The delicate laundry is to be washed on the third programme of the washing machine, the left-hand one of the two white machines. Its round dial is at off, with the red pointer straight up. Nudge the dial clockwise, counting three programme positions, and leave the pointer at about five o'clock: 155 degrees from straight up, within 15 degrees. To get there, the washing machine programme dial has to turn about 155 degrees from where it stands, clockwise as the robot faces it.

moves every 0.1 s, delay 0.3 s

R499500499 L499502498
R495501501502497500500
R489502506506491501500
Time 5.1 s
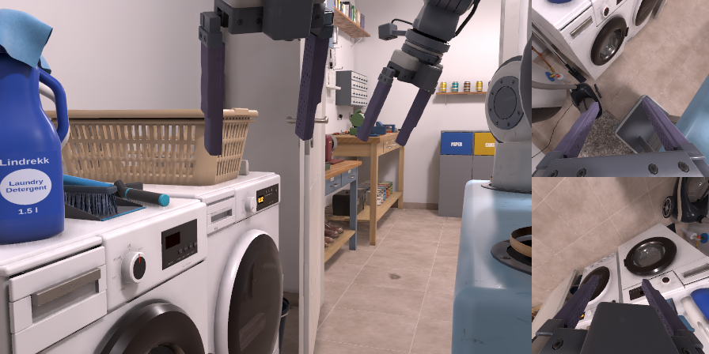C507 R546514477467590529419489443080e583418394 L497509374492590543590487542080e559418315

R480505512511483500500
R471509517517475499500
R466512519520470495500
R464515517522467491500
R464518514522466487500
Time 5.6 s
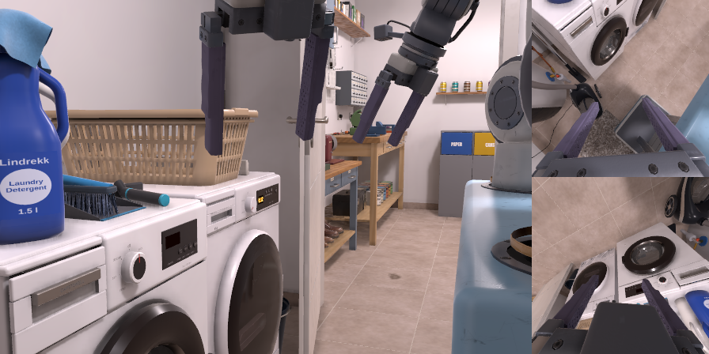C507 R542514479463588531425492434080e582417396 L497509374492590543590487542080e559418315

R464520510521465484500
R464521507519465481500
R465522504518465479500
R465522501518466478500
R466523500518466477500
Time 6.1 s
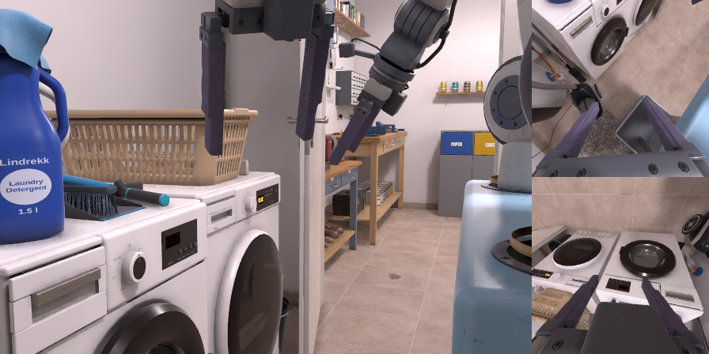C507 R529521485459583538461521411080e578417409 L497509374492590543590487542080e559418315

R466522499518467477500
R466522498518467477500
R465521499518467478500
R464521499518467478500
R462521500520466479500
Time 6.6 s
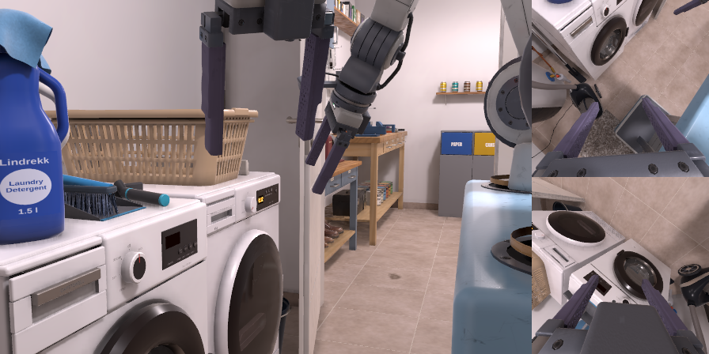C507 R517530486466585541512547413080e568418421 L497509374492590543590487543080e559418315

R459521502521466482500
R456521504522465486500
R451522507522464491500
R448524507522463495500
R446526506521462498500
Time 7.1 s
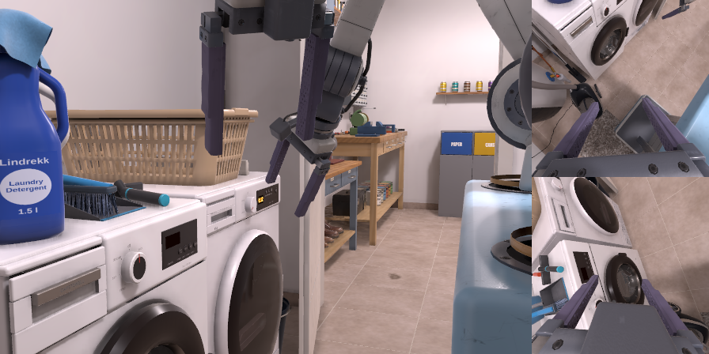C507 R504539486470582549560556443080e553423428 L497509374492590543590487543080e559418315

R447529503521462499500
R449531500522462498500
R452532499525464498500
R455533497527465498500
R458533496528466499500
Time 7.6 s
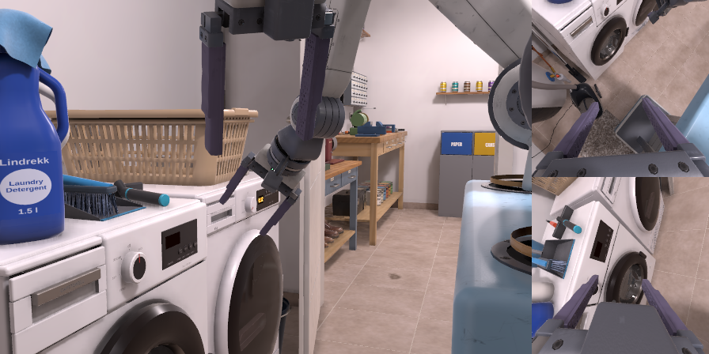C507 R485549490450569552579561495080e538434437 L497509374492590543590487543080e559418315

R460533495530467500500
R462533493531469501500
R464532491533471503500
R466530489535474504500
R469527489536477505500
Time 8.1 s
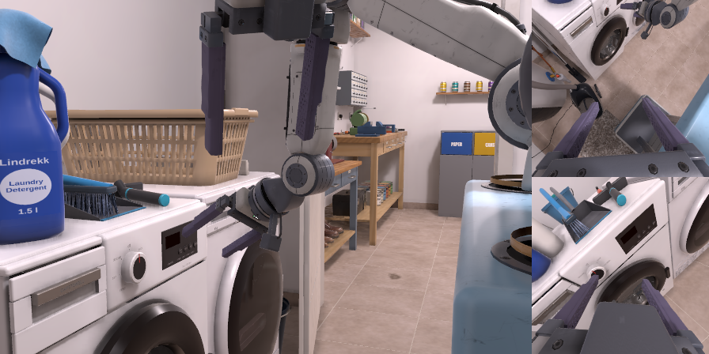C507 R468561489428552546570550551080e524453448 L497509374492590543590487543080e559418315

R472524488538480507500
R474521488539483508500
R478518488538486508500
R482514490535490508500
R487510492529494507500
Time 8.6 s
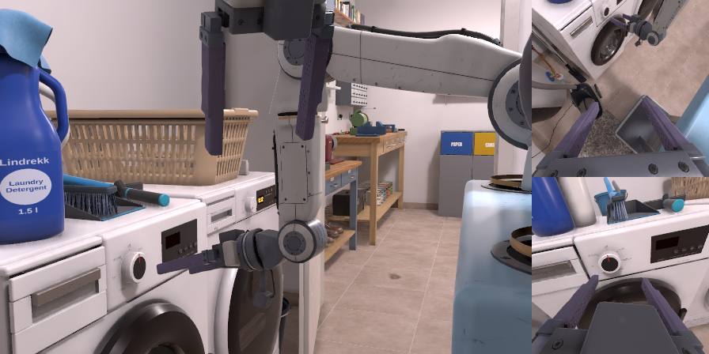C507 R456572485412527538544521587080e515478455 L497509374492590543590487543080e559418315

R491507494523496506500
R494504496515498504500
hold
R498501498504500501500
hold
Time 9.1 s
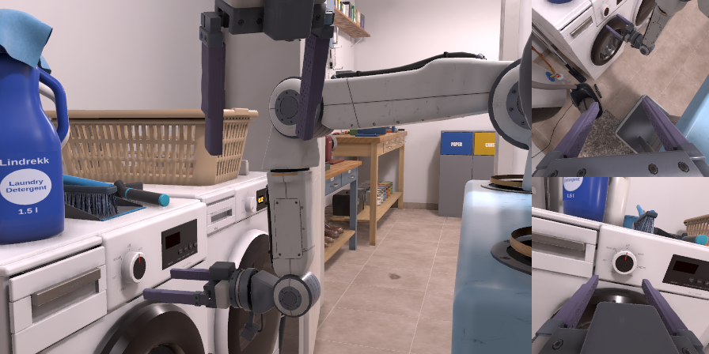C507 R450576482406503534533487593080e512499456 L497509374492590543590487542080e559418315

R500501499
hold
hold
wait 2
R499501499
hold
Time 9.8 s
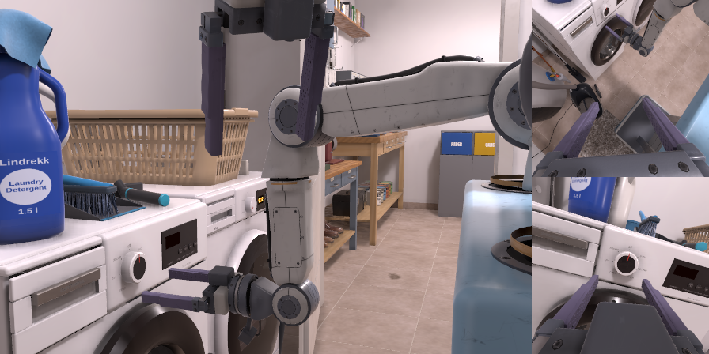C507 R449576481406500534533482593080e512503456 L497509374492590543590487542080e559418315

hold
R490493505
R480485511
R472482514
R471486514
R474492511
R479496508
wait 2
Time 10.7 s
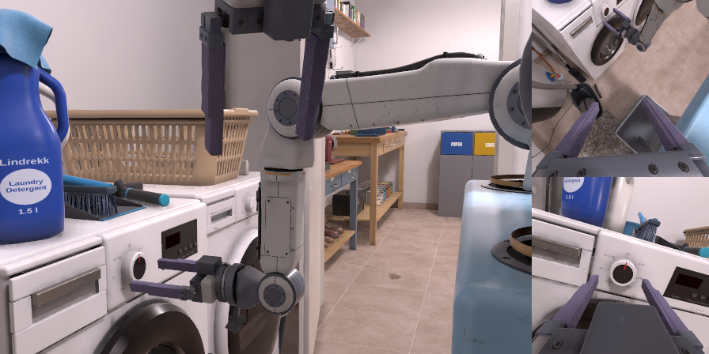C507 R443572485406500534533482593080e511499455 L497509374492590543590487542080e559418315

R497501500
R499501500500500500460
R499501499500500500460
R500501499500500500460
R499501498500500500460
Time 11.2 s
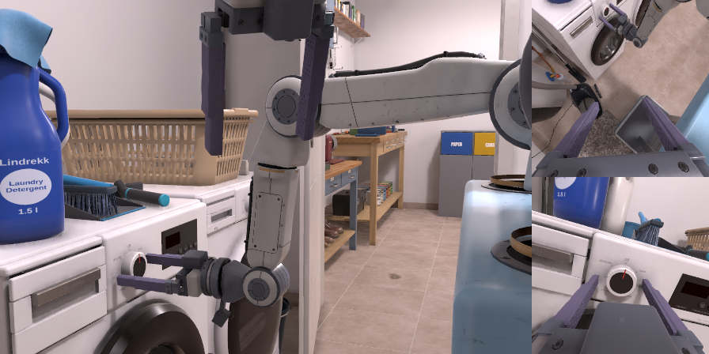C507 R437571487406500533533482593080e511499454 L497509374492590543590487542080e559418315

R499501498500500500490
R499501498500500500490
R499501498500500500490
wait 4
R499501498491500503500
R499501498480500507500
R499501498464500513500
R499501498451500518500
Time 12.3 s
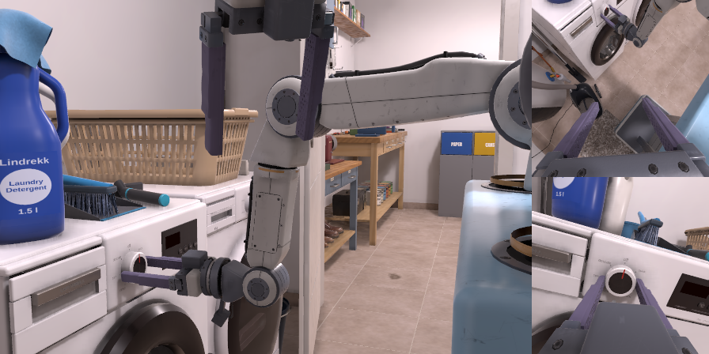C507 R437571488406500534533483593055e511499454 L497509374492590543590487543080e559418315

R499501498442500522500
R499501498438500524500
R499501498437500524500
R500501499436500524500
R500501499436500524500
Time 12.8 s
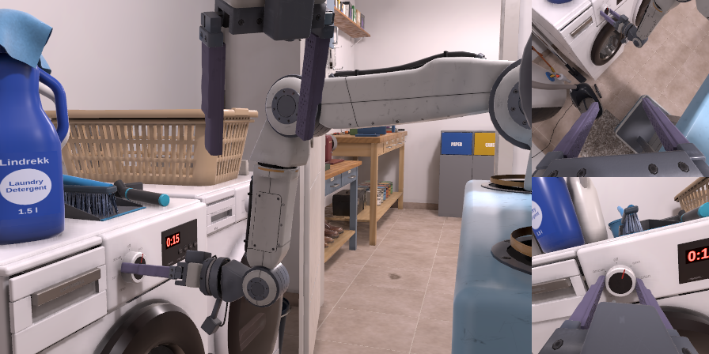C507 R437571487406500534531538587055e511499454 L497509374492590543590487542080e559418315

R500501499436500525500
R500502499436500525500
R500502499436500525500
R500502499436500525500
R500502499437500524500
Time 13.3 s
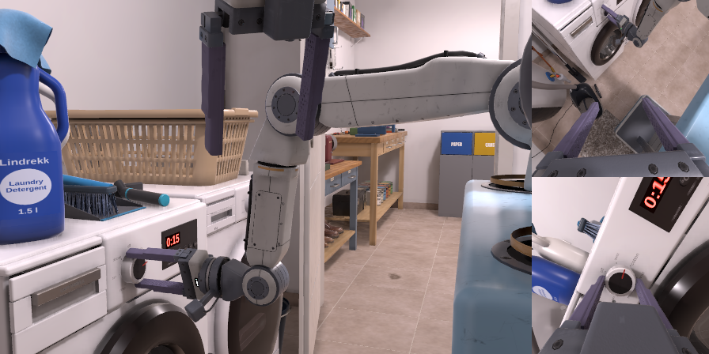C507 R437570487406500534510596526055e511499454 L497509374492590543590487542080e559418315

R500503499442500522500
R500503499449501520500
R500503499460501516500
R500504499469501512500
R500504499481501508500
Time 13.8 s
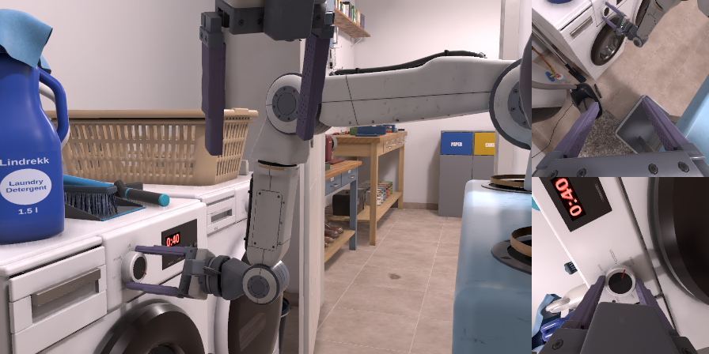C507 R437570487406501533482583447055e511498454 L497509374492590543590487542080e559418315

hold
hold
hold
hold
hold
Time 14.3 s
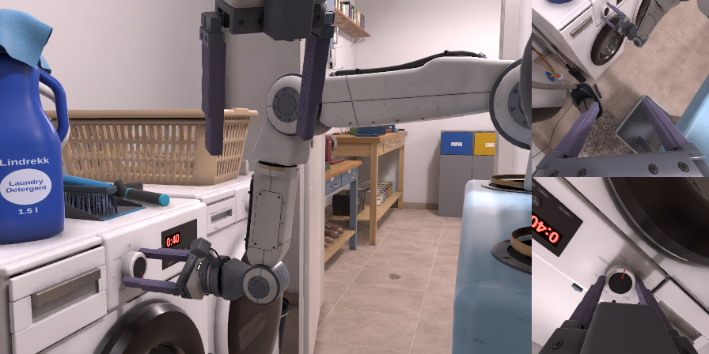C507 R437570487406500533473558423055e511498454 L497509374492590543590487542080e559418315

R500501499500500500500
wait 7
R500501499500500500525
hold
hold
hold
R501500499
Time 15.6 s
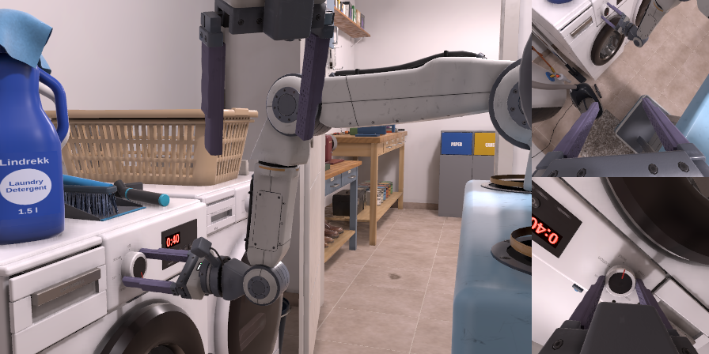C507 R437570487406500533473557422063e511499454 L497509374492590543590487542080e559418315

R509502495500501499500
R521503491
R538503484
R552502479
R561501476
R563501475
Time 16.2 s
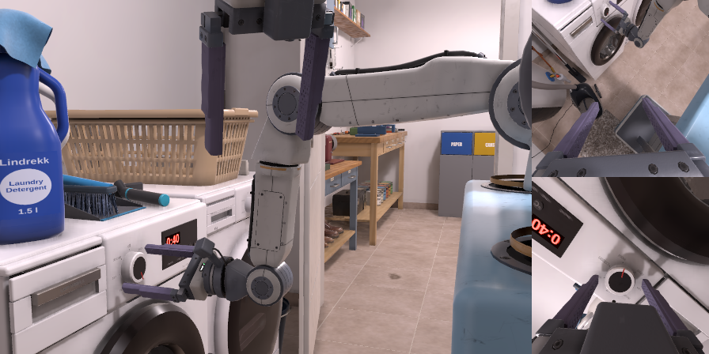C507 R440570486406500533473557422080e511498455 L497509374492590543590487542080e559418315

R555501478
R543500482
R526500489501500501500
hold
hold
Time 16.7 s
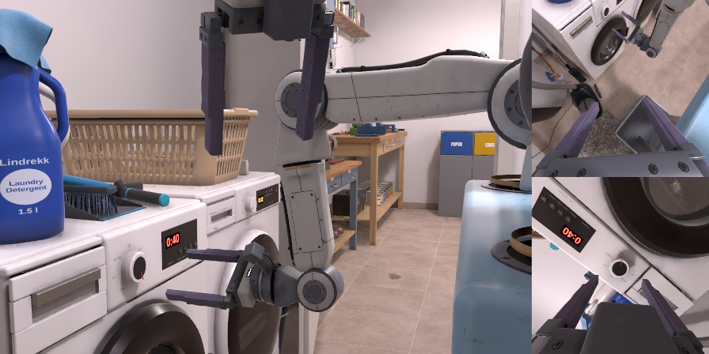C507 R461571479406501534473557422080e515497460 L497509374492590543590487542080e559418315

hold
hold
hold
hold
hold
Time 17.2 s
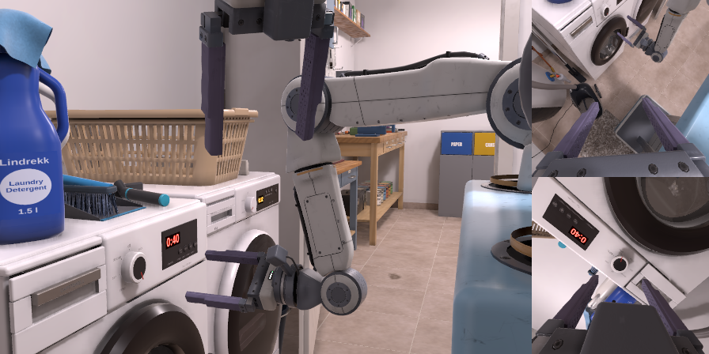C507 R468571476406500534472557423080e517498462 L497509374492590543590487542080e559418315

hold
hold
hold
hold
hold
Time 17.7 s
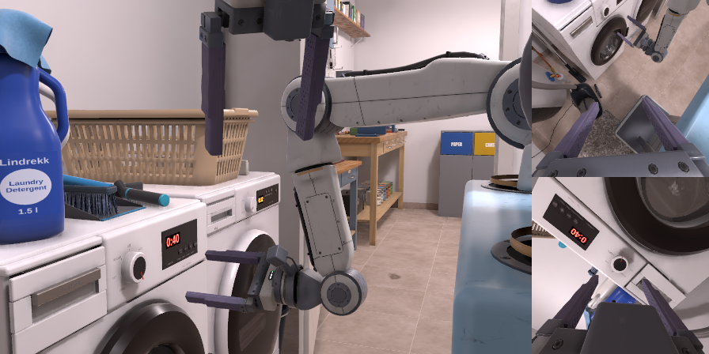C507 R468571476406500534472557423080e517498462 L497509374492590543590487542080e559418315

hold
hold
hold
hold
hold
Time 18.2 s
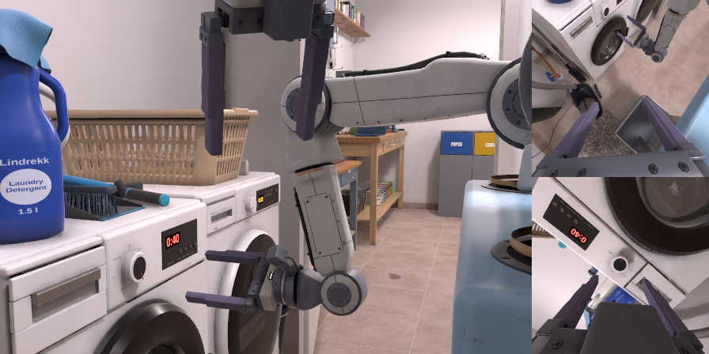C507 R468571476406500534472557423080e517498462 L497509374492590543590487542080e559418315

done
